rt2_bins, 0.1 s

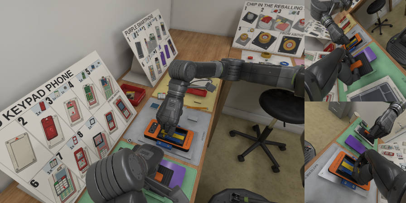R 484 -17 860, 0 0 -100, 0 100 0, 0, tips 17 41 106, 19 50 107, 7 45 63, -10 41 57, -22 41 51. L 480 172 894, 0 -1 -100, 1 100 -1, 7, tips 17 -31 107, 18 -61 108, 6 -45 65, -10 -43 58, -22 -41 53. Base. Camera 391 369 1358, 30 -68 -67, -92 -40 -1

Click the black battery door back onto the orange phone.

0 128 128 128 128 128 128 255 127 125 130 127 130 130 128 128 127 128 128 128 128 128 128 128 128 128 128 128 128 255 128 128 128 128 128 128 128 128 128 128 128 128 128 128 128 128 128 128
